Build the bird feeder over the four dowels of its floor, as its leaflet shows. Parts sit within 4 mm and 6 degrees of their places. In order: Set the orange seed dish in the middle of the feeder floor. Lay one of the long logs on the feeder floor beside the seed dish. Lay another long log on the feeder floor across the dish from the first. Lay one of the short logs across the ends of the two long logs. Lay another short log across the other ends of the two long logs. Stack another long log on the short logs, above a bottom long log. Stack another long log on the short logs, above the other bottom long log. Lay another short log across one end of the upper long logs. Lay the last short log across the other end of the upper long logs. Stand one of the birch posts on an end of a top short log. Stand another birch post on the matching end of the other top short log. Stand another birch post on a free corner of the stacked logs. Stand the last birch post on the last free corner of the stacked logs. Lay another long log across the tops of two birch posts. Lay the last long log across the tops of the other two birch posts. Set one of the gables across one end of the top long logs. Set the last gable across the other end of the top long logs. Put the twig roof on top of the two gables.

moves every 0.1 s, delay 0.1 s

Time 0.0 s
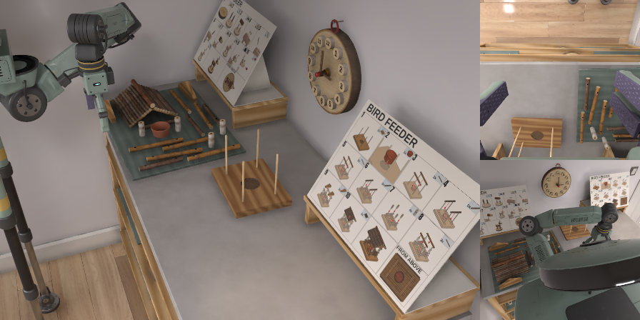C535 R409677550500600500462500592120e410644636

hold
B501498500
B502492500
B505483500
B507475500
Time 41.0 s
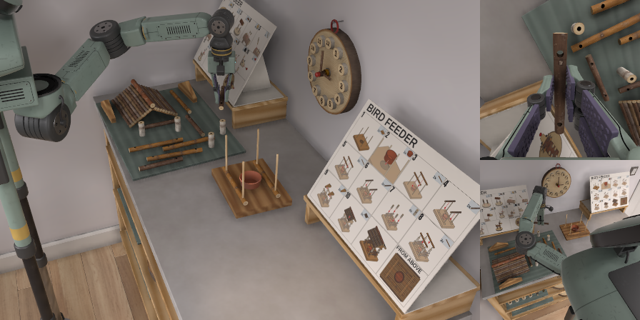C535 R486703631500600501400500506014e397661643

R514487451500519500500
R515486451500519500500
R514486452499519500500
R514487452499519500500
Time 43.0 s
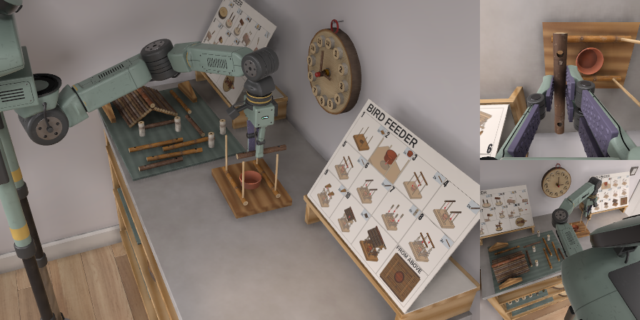C535 R511697546500600500466500594014e443658601

hold
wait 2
R499504501
R498508501
R499511501
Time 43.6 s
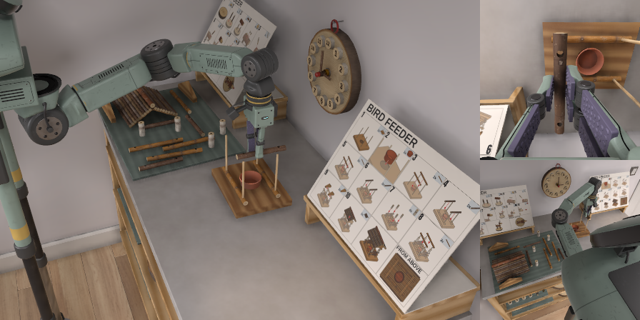C535 R511698546500600500465500594014e443658601

R500511500
R500515500
R500521500
R500531500
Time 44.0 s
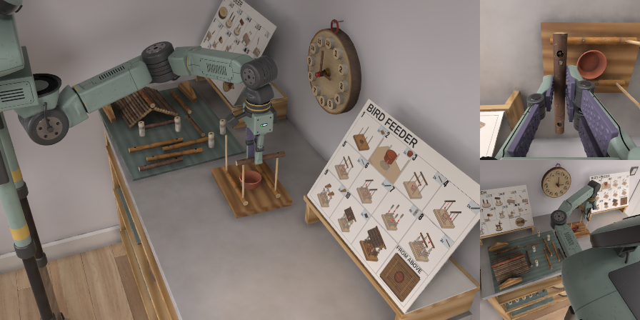C535 R511704546500600500465500594014e443661603

R500538500
R500542500
R500541500
R500535500
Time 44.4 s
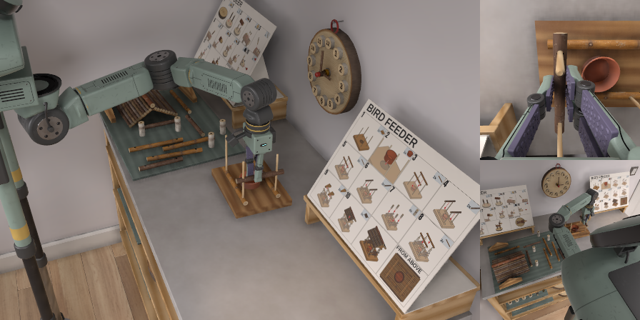C535 R511720546500600500465500594014e444668605

R500528500
R500518501
R500512501
R500505500
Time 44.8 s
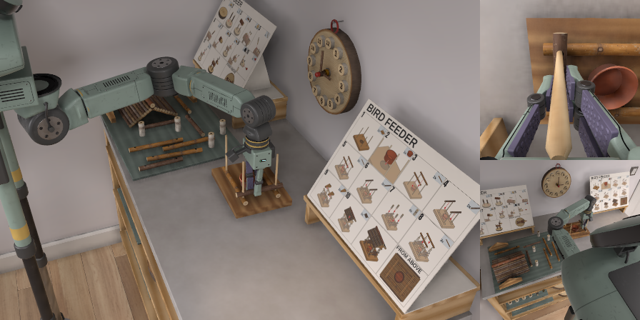C535 R511730546500600500465500594014e444674607

hold
hold
R500501500500500500510
R500501500500500500507
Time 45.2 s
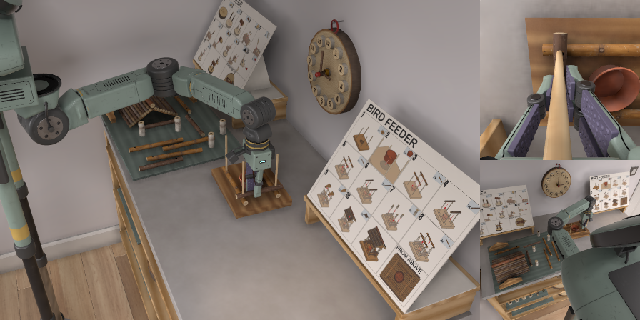C535 R511731546500600500465500594014e444675607

hold
hold
R500495500
R500487500
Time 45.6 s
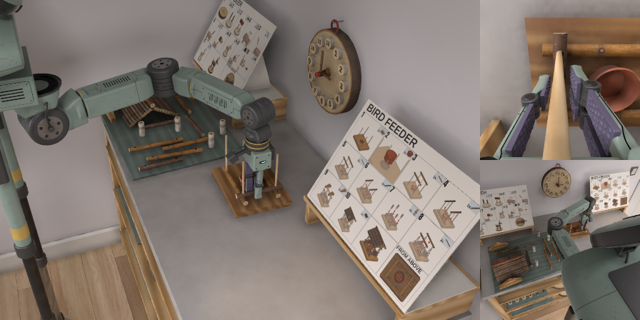C535 R511731546500600500465500594024e444675607

R500473500
R498458500
R496448502
R494444504
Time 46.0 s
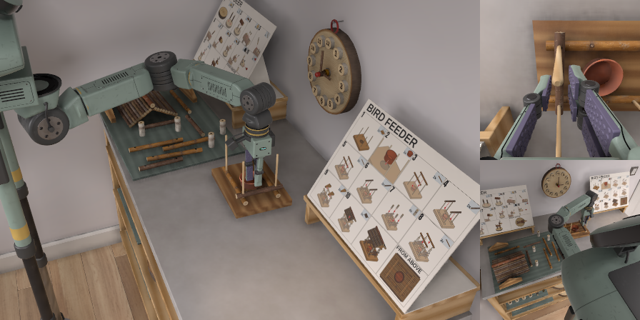C535 R510718546500600500465500594021e443669606

R491445506500499500500
R487446507
R479456513
R466470520
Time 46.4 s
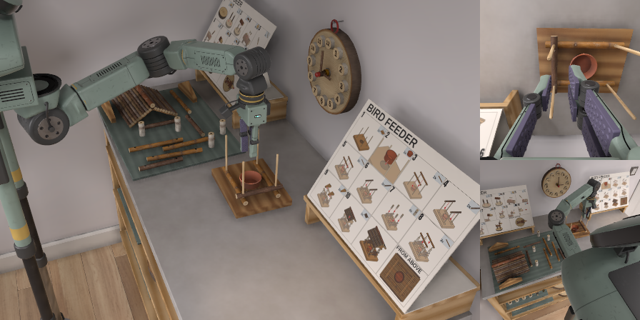C535 R506695549501600500465500594021e440658606

R456488526500499501500
R452501529500498501500
R452511529
R452519528500499501500
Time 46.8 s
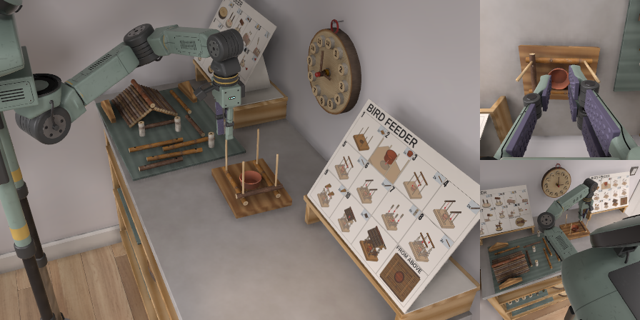C535 R488691559501600500463500593021e429654620

R455525526500499501500e461507535
R458531524500499501500e458503531
R459535524e459507528
R460536523500499501500e461516527
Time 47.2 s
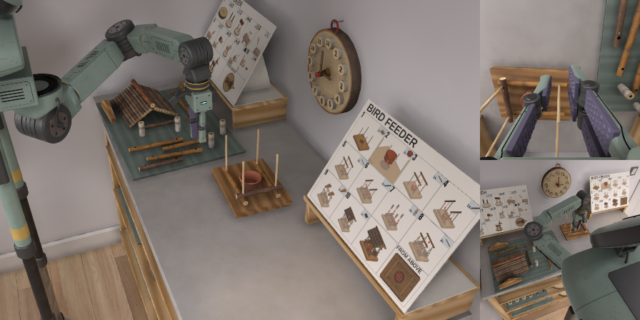C535 R469701570501600501462500592021e412657635

R461536523
R461536523500499501500
R460536523500498501500
R462533522
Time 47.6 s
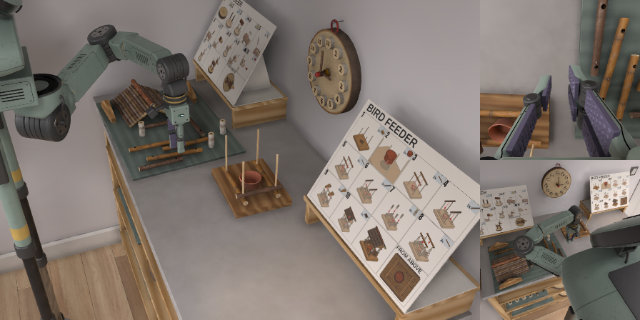C535 R453716580501600501461500592021e395665645

R464532521
R469528518
R477520513500499501500
R484514509
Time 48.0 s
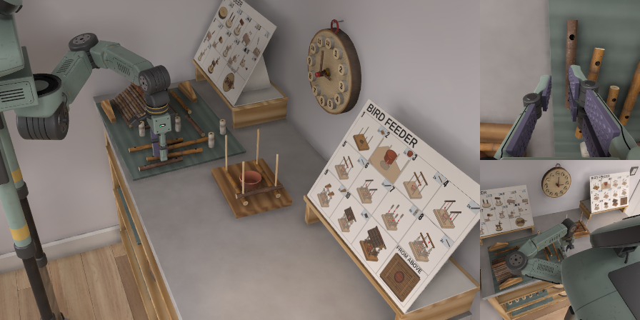C535 R439729588501600500459500591021e377674651

R491507505
R497503502
hold
hold
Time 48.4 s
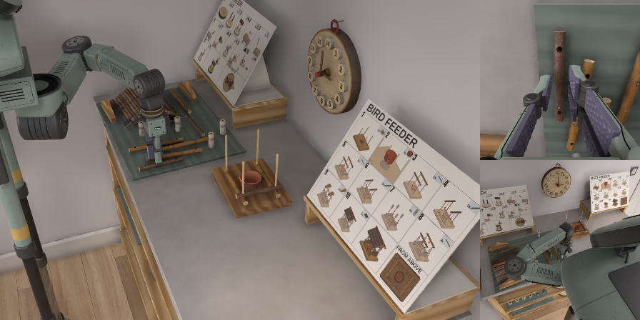C535 R436732589500600500459500591021e371676652

hold
R500504500
R501508500
R501512500
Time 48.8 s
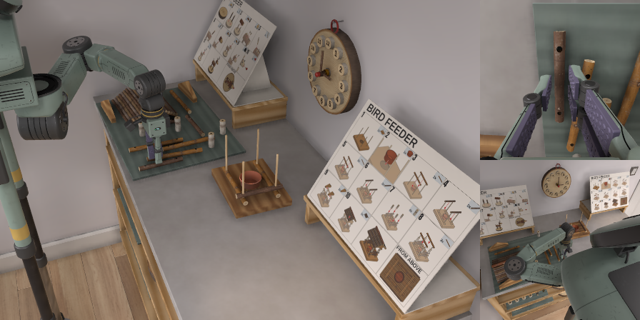C535 R436733589500600501459500591021e371677652

R501512500
R500510500
R500506500
R500503500
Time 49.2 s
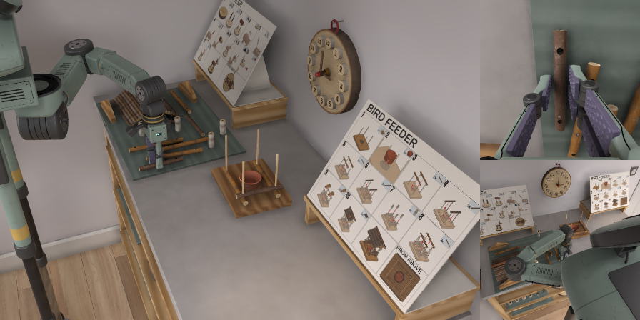C535 R436737589500600500459500591021e371679652

hold
hold
R500500500500499500487
hold
hold
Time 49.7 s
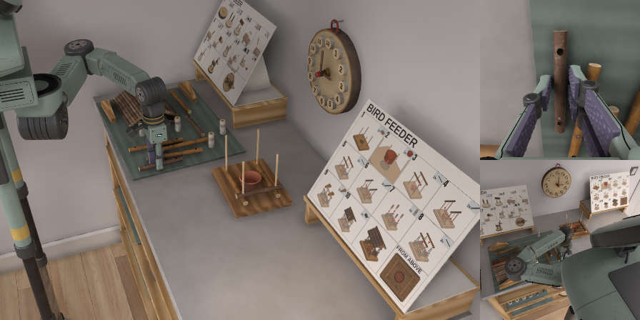C535 R436738589500600500458500591021e371679652

hold
hold
hold
hold
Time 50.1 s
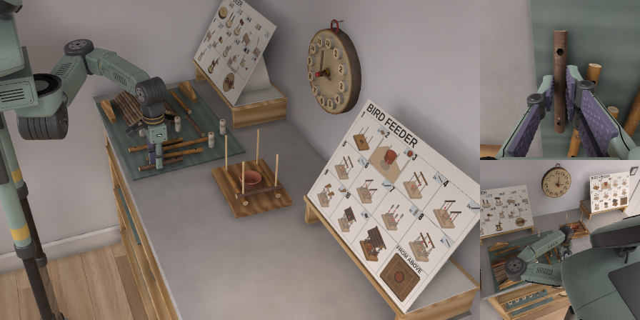C535 R436738589500600500458500591014e371679652

hold
R500492500
R501482500
R508467499500501500500
R517457497
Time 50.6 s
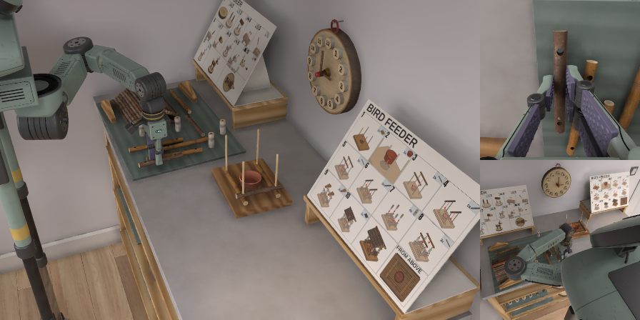C535 R436733589500600500458500591014e371677652

R529455495
R538461493500501500500
R543464493500502500500
R546464492
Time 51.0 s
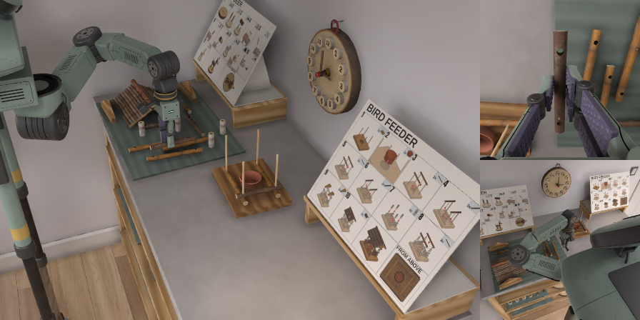C535 R449715587500600500460500591014e382668649

R545466492500502500500
R546466492
R546466492500502499500
R547469492
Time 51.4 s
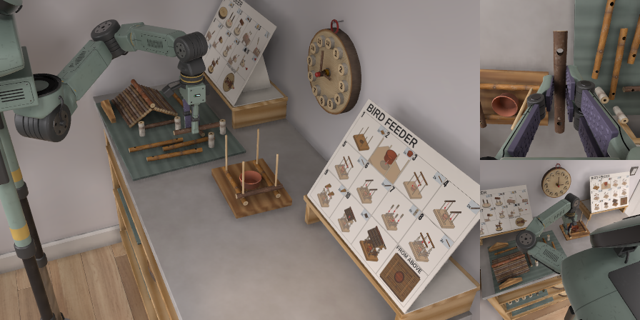C535 R468701584499600500462500592014e399660642

R550479491500502499500
R551491491
R548503492501501499500
R538510494501501499500
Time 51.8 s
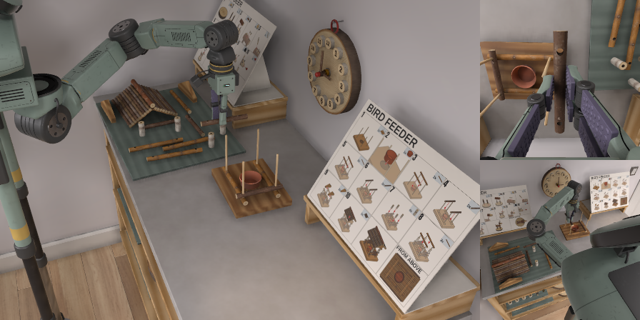C535 R488693581499600499464500593014e416655632

R527511496
R516509498
R508505500
R502502500500501499500
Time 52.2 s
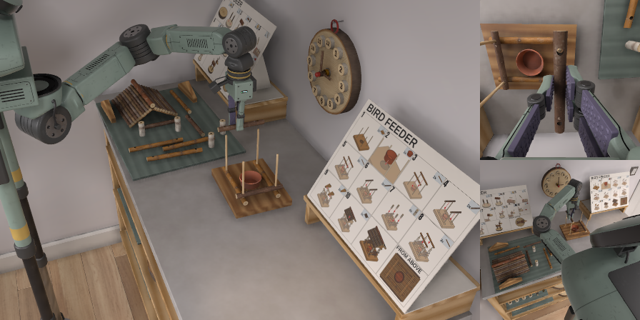C535 R499697579499600500465500594014e424657625

hold
hold
R501504501
R501508500
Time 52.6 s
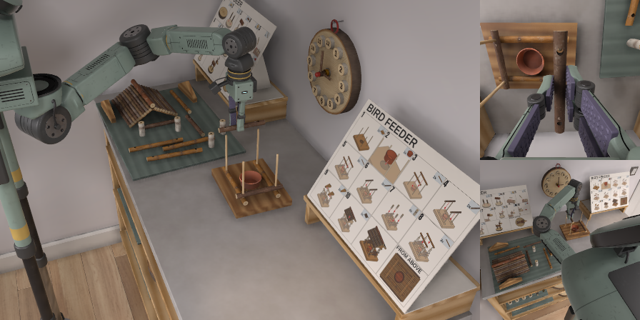C535 R499697579500600500466500594014e424657626

R501511500
R500512500
R500516500
R500520500
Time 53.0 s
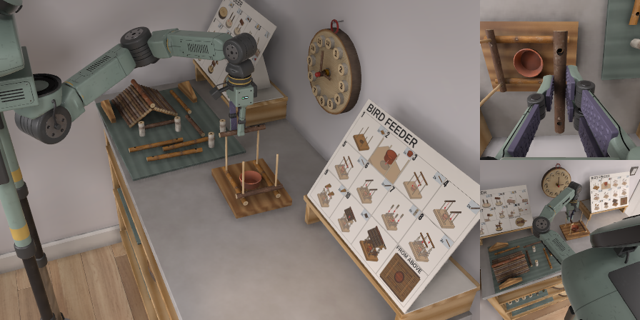C535 R499702579500600500465500594014e425659626

R500530500
R500539500
R500543500
R500542500
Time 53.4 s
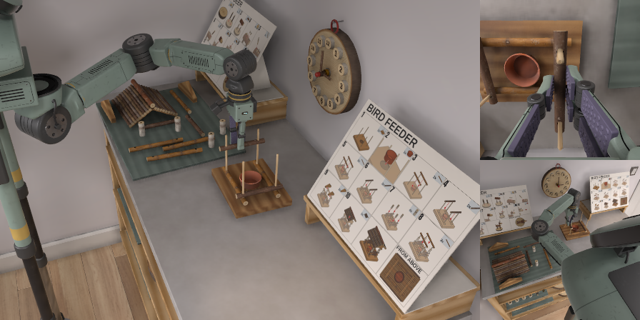C535 R499715579500600500466500594014e425665628

R499535500
R499527500
R500519500
R500511500
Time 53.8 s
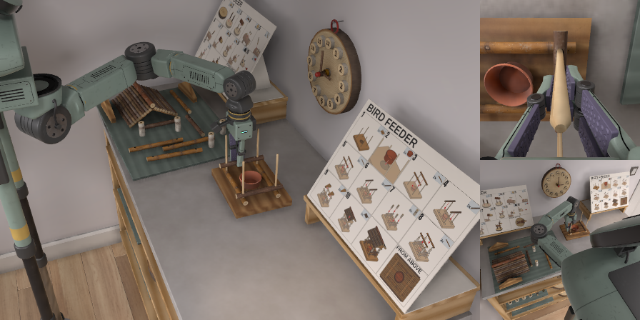C535 R499729579500600500466500594014e425672630

R500505500
hold
hold
R500500500500500500510
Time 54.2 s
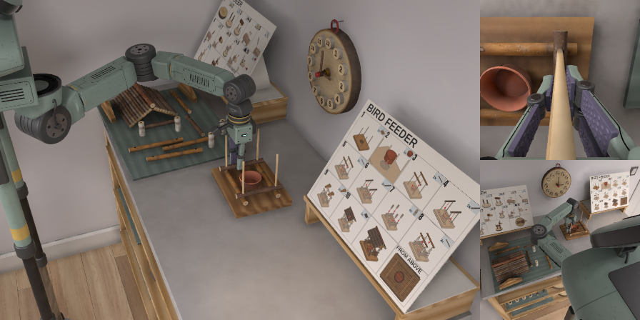C535 R499731579500600500466500594014e425674630

R500500500500500500507
hold
R500500500
R500496500
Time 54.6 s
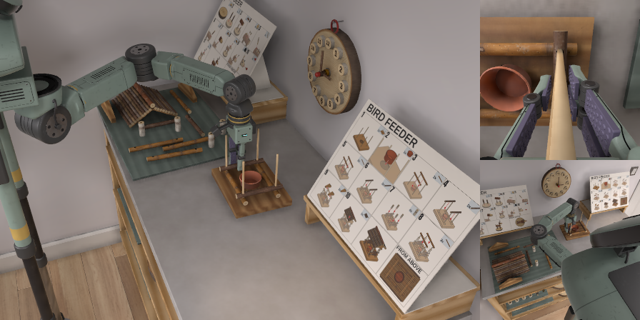C535 R499731579500600500466500594021e425674630

R500489500
R499476500
R499463501
R497452501
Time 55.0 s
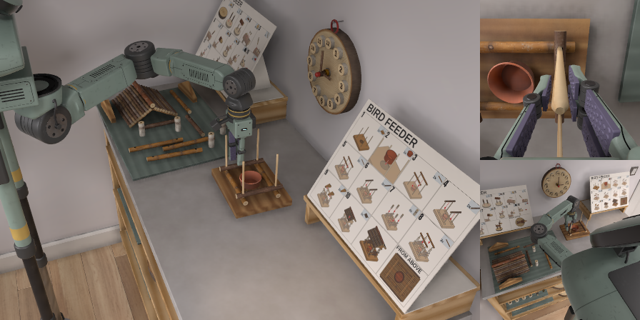C535 R499724579500600500466500594021e424671630

R495448501
R494446502
R493448504
R485454507
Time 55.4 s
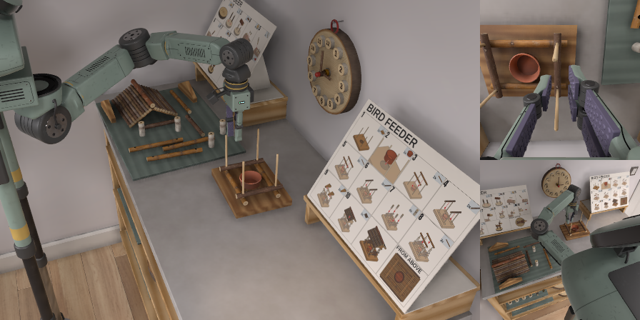C535 R497702580500600500466500594021e423661628

R472465511500501500500
R461482515500501500505
R457504517
R458523517
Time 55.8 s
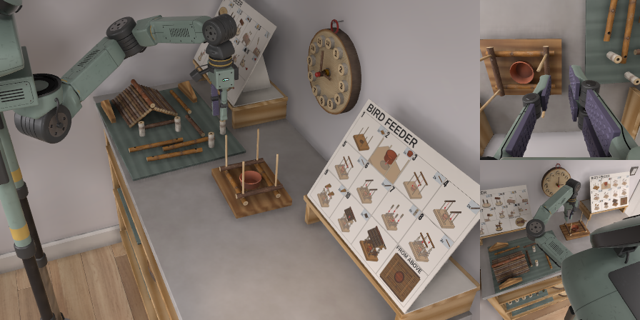C535 R484690585501600500466500594025e414654632

R460534516
R463537515
R464538515500501501500
R464539514
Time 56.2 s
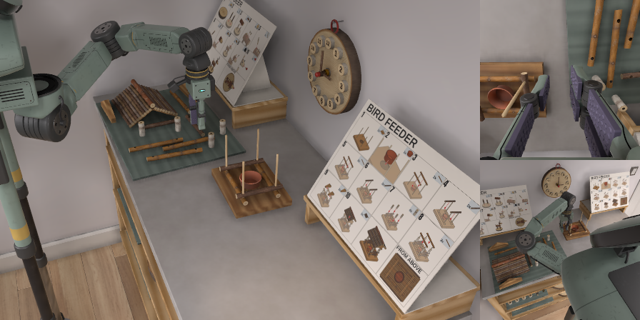C535 R468704591501600500466500594026e399661643

R465538514
R465538514
R464537514
R467534513
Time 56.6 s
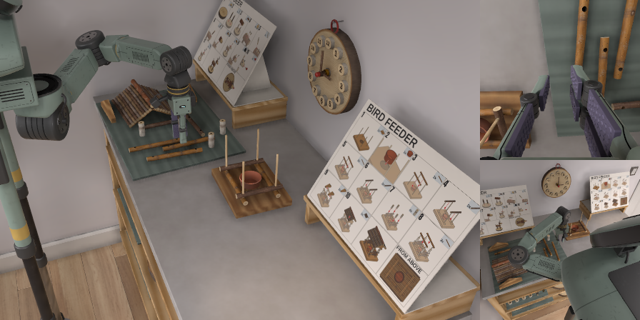C535 R453720597501600500467500594026e383671650

R473528511500501501500
R480521508
R487514505
R493508503
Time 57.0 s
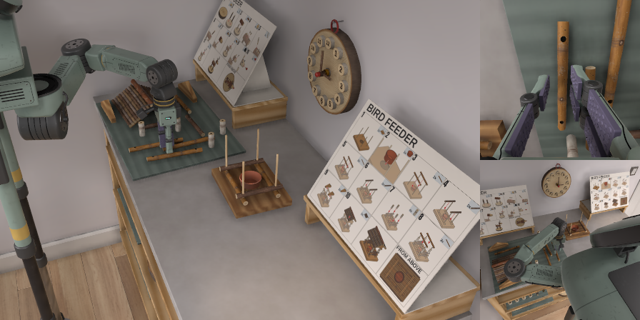C535 R443731601500600500468500595026e369679652

R497503501
hold
hold
R500504500
R500508499
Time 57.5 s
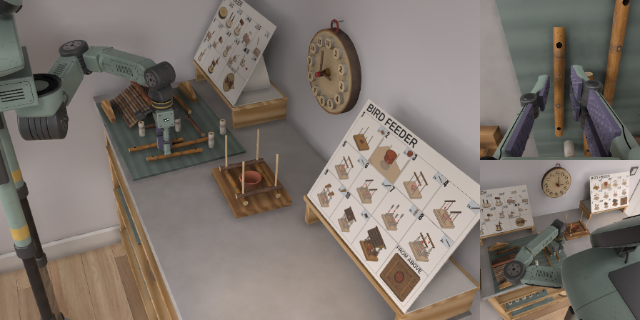C535 R441732601500600500468500595026e367680652

R499512499
R500512500
R500510500
R500506500
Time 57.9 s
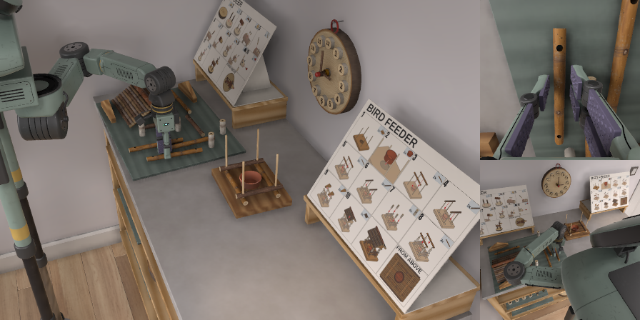C535 R441736601500600500468500595026e367682652

R500503500
hold
hold
R500500500499500500482
hold
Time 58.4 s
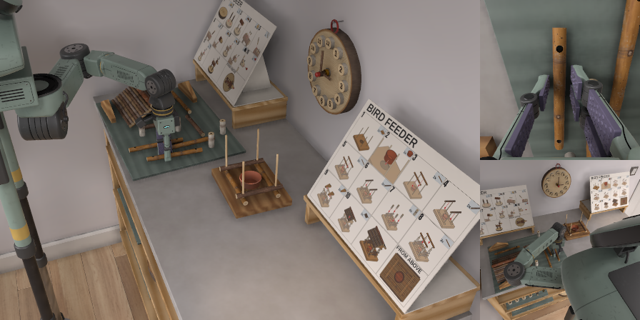C535 R441738601500600500468500595026e367683652

R500501500500500500500
hold
hold
hold
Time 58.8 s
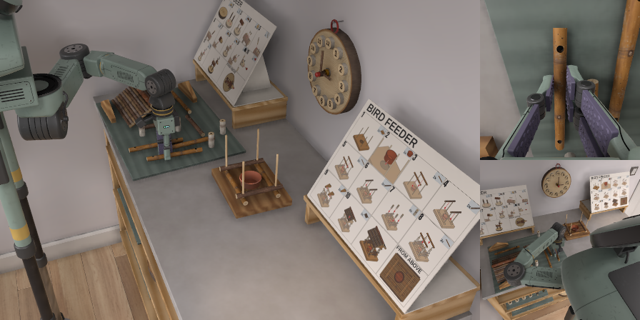C535 R441738601500600500468500595014e367683652

hold
hold
R501492499
R502482499500499500500
R507468497500495500500
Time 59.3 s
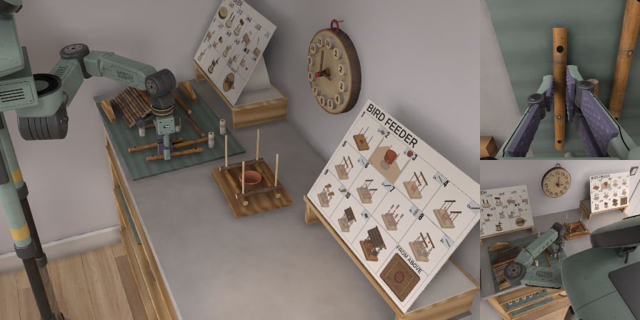C535 R441737601500600500468500595014e367682652

R514458493500492500500
R523455489500487500500
R529460485500484500500
R532465483500481500500
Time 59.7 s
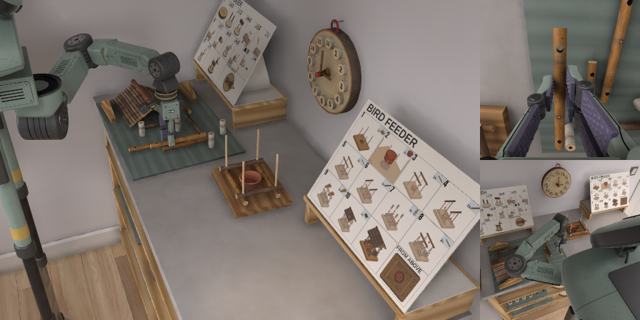C535 R447721599500600500458500591014e374673651

R534470483500481500500
R535472483500480499500
R534474483500481499500
R533475483500481499500
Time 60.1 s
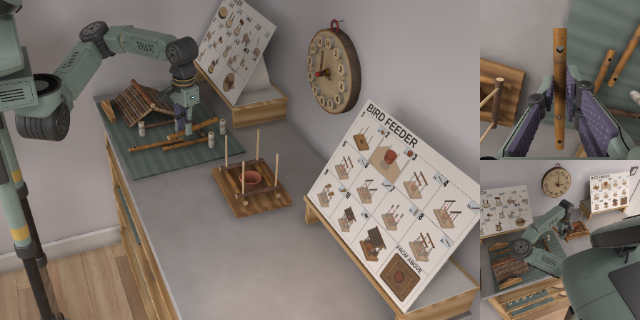C535 R461708592499600500434500575014e390661646

R534474483500480500500
R534476483500481499500
R533479483500481499500
R534485483500481499500
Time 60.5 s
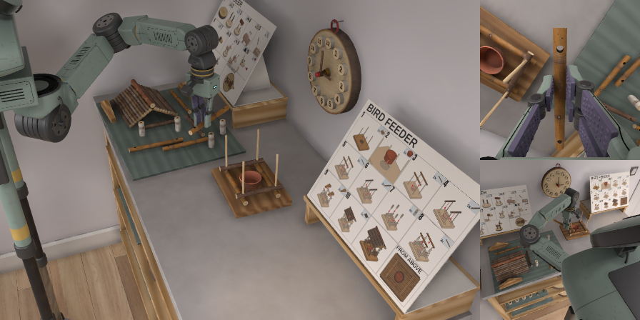C535 R475697584499600500416500554014e404652638

R534490483500481500500
R533496483500481499500
R533499483500481499500
R533501484500481499500
